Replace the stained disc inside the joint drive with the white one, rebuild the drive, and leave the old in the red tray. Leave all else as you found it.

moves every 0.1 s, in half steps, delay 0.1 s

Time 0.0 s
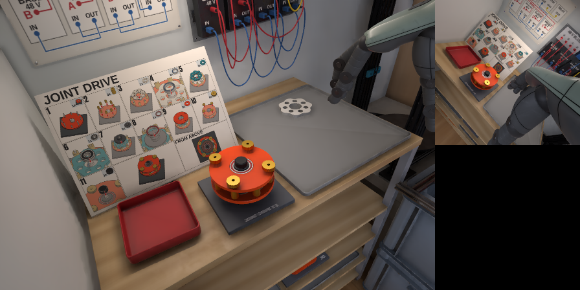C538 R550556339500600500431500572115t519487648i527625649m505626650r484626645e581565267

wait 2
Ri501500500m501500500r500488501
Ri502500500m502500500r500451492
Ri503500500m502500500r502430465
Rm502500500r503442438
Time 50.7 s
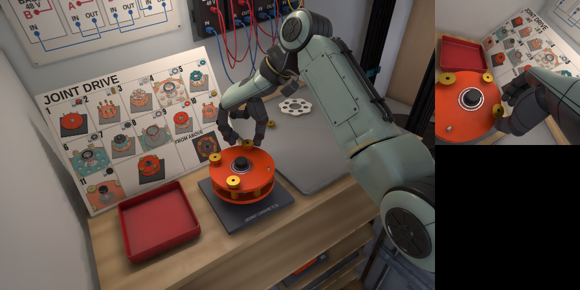C538 R500596381501600499406501533034t520528649i531581650m508580650r487548579e553571299

R497500501t499503500
Rt502499500
hold
hold
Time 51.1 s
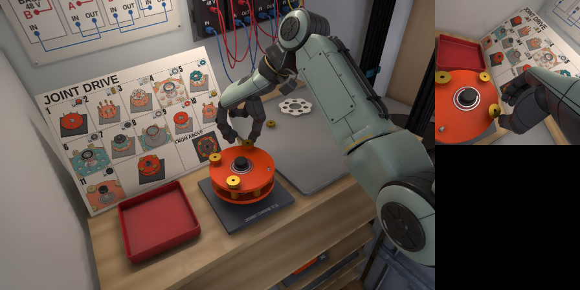C538 R499596381501600500405501533029t518533648i531581650m508581650r487548579e552570301

R536500493
R565498482
R544498464
R503500448
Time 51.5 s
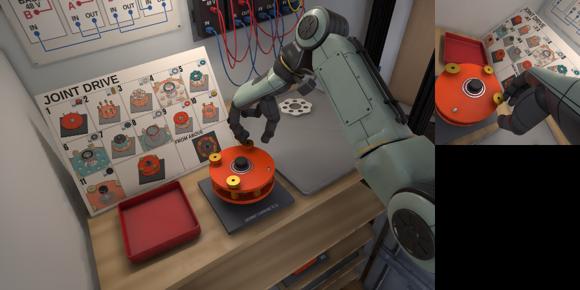C538 R507595379500600500406500533032t519532648i531585651m508581650r487548579e555571298

R482504435i501491498
R479502438i500484498
R460504470i499487498
R444502511i499498499m501488497
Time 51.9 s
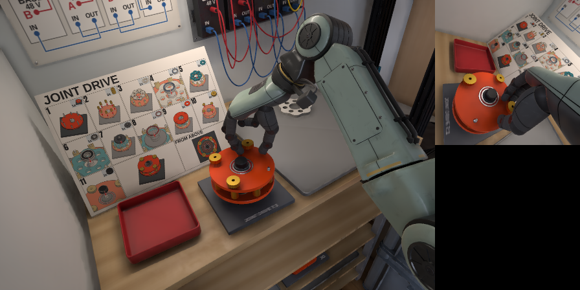C538 R503595369500600500406500533033t519532648i531579650m508588651r487548579e556574289

R466500539i500502500
R499502548m500499500
R515500551t497502500i500502501m500501501
R519498551t491507499
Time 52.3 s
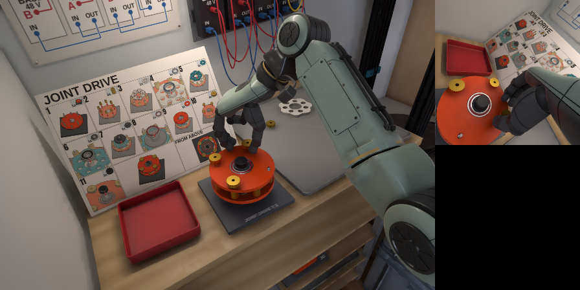C538 R498596376501600499406501533038t527523650i531580649m508579649r487548579e553572295

R541498528t491513498m500501500
R563502496
R539500465t501501500
R501498446
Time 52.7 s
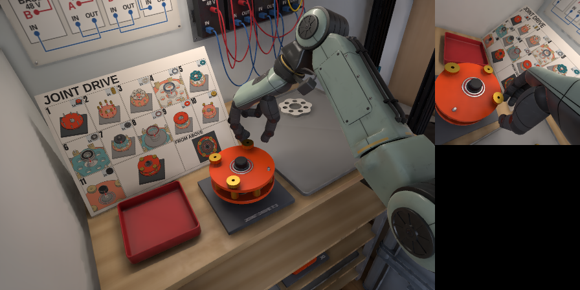C538 R508596380500600500406500533029t517534648i530584651m508580650r487548579e555571298

R482502433t502498501i501493499
R479504438i501485498
R458504469i499486497
R444502511i500497499m501488497
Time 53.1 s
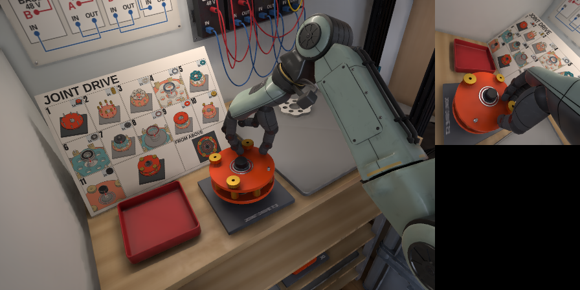C538 R503595369500600500406500533033t519532649i531580650m508588651r487548579e556574289

R466500539i500502501
R499502548i500503501m500499500
R515500551t497502499
R519498551t491506499i500501500m500501501
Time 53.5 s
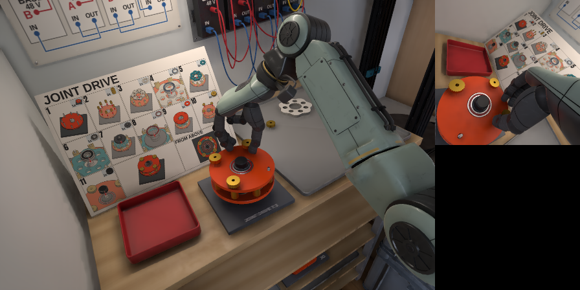C538 R498596376501600499406501533037t528524650i531580650m509580649r487548579e553572295

R540500530t490512498
R562502498t496509498
R539500465t500502500
R501498446t502499500
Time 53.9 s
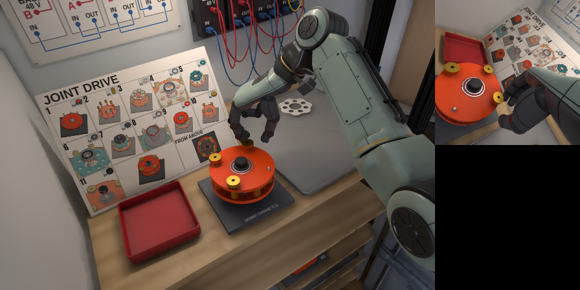C538 R508596380500600500406500533029t517534648i531584651m509580650r487548579e555571298

R482502433t502498501i501493499
R478502440i500485498
R459504472t501499500i499487497m501492497
R445502513i500498500m500488497
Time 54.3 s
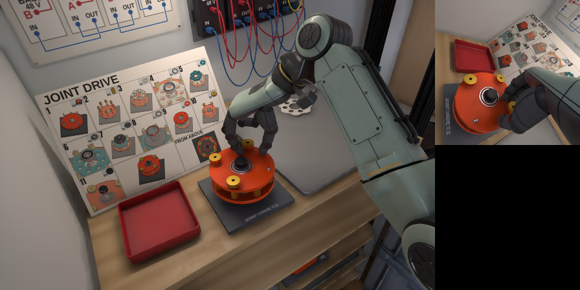C538 R503595369500600500406500533032t519532649i531580650m509586651r487548579e556574289

R466500539i500502501m500496499
R499502548i500503501m499500500
R513500549
R514498547t491507499
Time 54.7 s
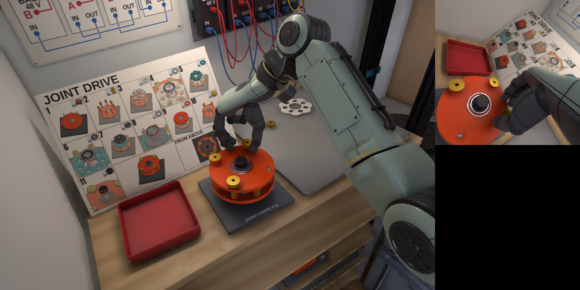C538 R498596376501600499406501533038t526523650i531580650m508580649r487548579e553572295

R515500507t493512498m500501500
R516502463500502500500t498509499
R513500462502522501500t501502500
R506498483502540501500
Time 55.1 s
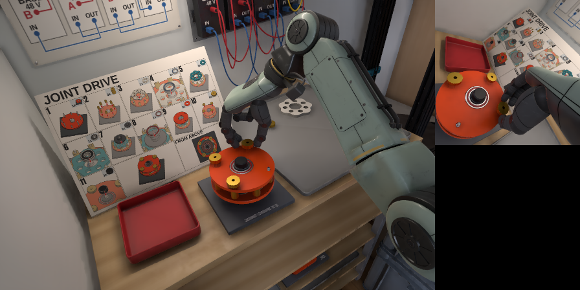C538 R502596376500600499407501536028t517533648i531580650m508581650r487548579e554572296

R501498496500530500500t503499500
R499502502
Rt501499500
Rt500501500i500498500m500499500
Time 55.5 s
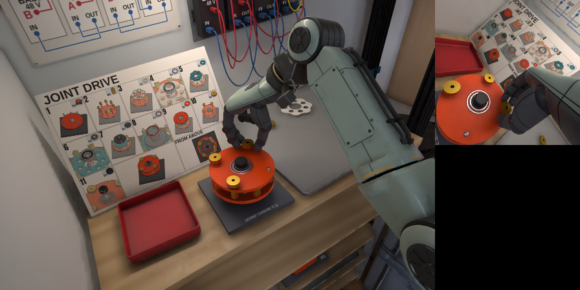C538 R502596375500600500414500551029t520533649i531580650m508581650r487548579e555574289

Rt500504500i500495500m500496500
Ri500494500
Rt500504500i500494500m500496500
Rt500501500i500499500m500496500
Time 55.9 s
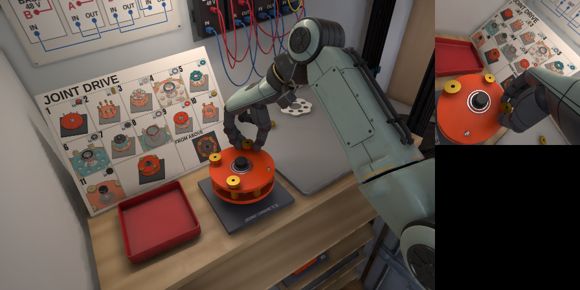C538 R502596374500600500414500551022t520535649i531576650m508577650r487548579e555574289

Rt500499500m500496500
Rt500501500i500497499m501500500
Rt501514497i499491498m500496498r500500498
Rt502523493i498486496m500491496r500500496
Rt502523492m499490496
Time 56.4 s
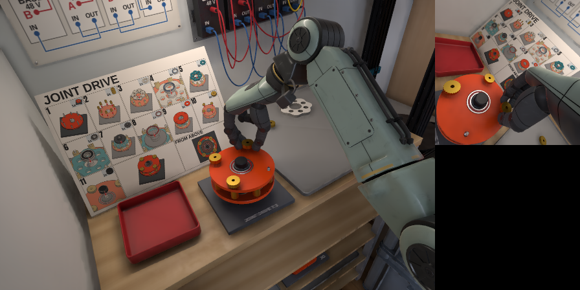C538 R502596375500600500414500551019t520537649i531574650m508575650r487548578e555574289

Rt502523493i498486496m499489496r500500496
R500498500500496500500t502523493r500500497
R500496500500490500500t502523492i497486495r500500497
R500496500500478500500t502524492i497486495r500501497
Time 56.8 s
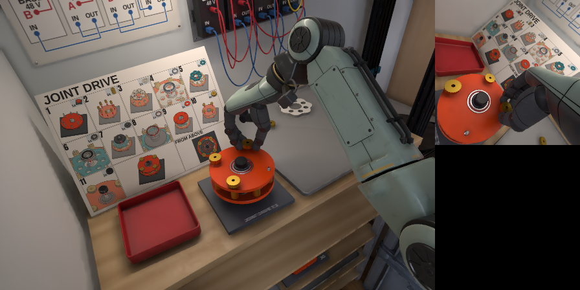C538 R502595374500600500413500549017t520538649i532574651m507574650r487549573e555574289

R500496500500468500500t503526491i497485495m500488495r500501497
R500496500500462500500t502529489i497483494m500488494r500501497
R500494500500462500500t501532487i497481493m500487494r500501497
R500494500500462500500r500501498
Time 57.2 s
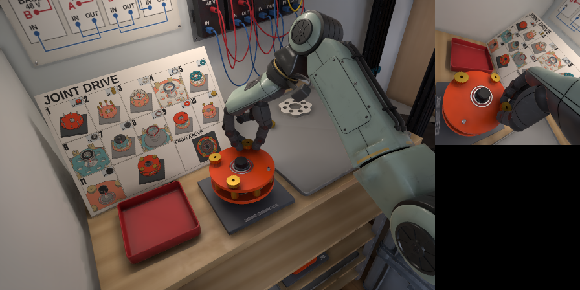C538 R502595375500600500404500526017t522538649i532574651m507573649r487550570e555572295

R500496500498462499500r500502498
R500496500498462499500
R500494500500462500500
R500490500500468500500
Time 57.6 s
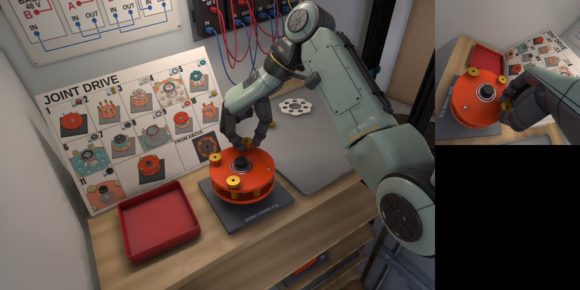C538 R502594374500600500400500497016t521539648i533574650m507574650r486552567e553569303

R500488500498474499500
R500492500498484499500
R500496500
hold
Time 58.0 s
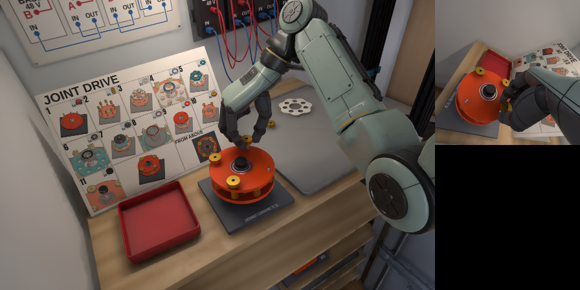C538 R502592374500600500402500481016t521539648i533574650m507575650r487552567e551567308

hold
R500492500t501526491i495484494m500488495
R503484503500502500500t500522492i496486495m500489495
R516482520500512500500t500520493i496487495m500490496
R533484540500522500500t501519494i498487496m500491496
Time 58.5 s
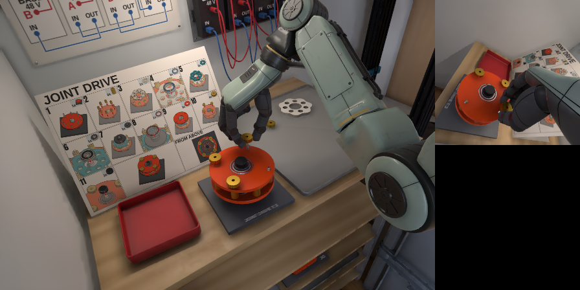C538 R502591375500600500402500482017t520538648i531574650m508575650r487552567e551566309

R544492557500528500500t502518494i498489496
R550504565500532500500t502517495m500492497
R550518565501534498500i498490497
R549530563503534499500t502516495m500493497
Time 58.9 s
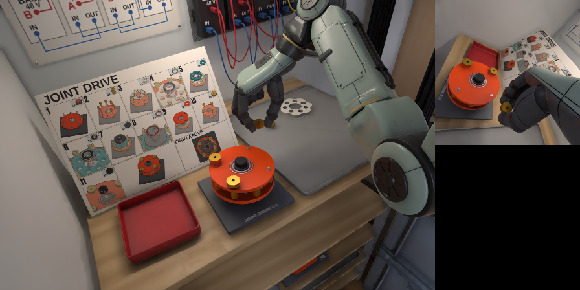C538 R511589386500600499400500502018t519537648i532573650m508575650r487552567e555565313

R547538560503534499500
R548544558503534499500
R546546558502534501500t503516496
R544548557502534501500
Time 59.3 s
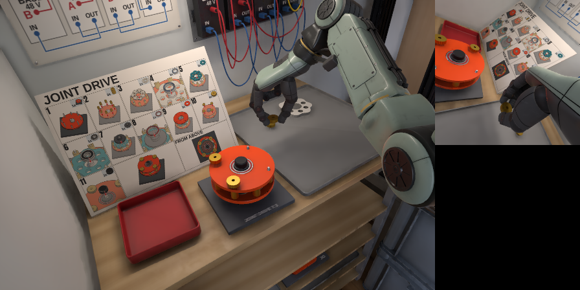C538 R522597400500600499404501527018t519537648i532573650m508575650r487552567e559564315

R539554549503534499500
R530560537503532499500
R518556523503526499500
R509546511503520499500
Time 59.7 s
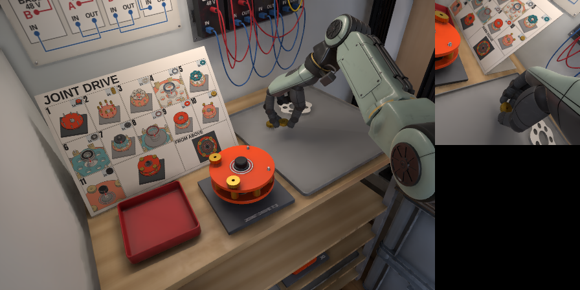C538 R530609411500600499414501551018t519537649i532573650m508574649r487552567e561564315

R503532503
R498522499
R498514499
R498510499t502512497i498493498m500495498
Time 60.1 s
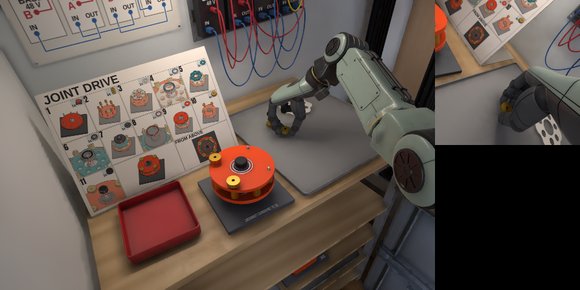C538 R531617412500600499419501558018t519537649i532573650m508574649r487552567e562565314

R500506500t501504499i499498499m500498499
Rt500499500i500501500m500501500
hold
R500500500i500501500m500501500
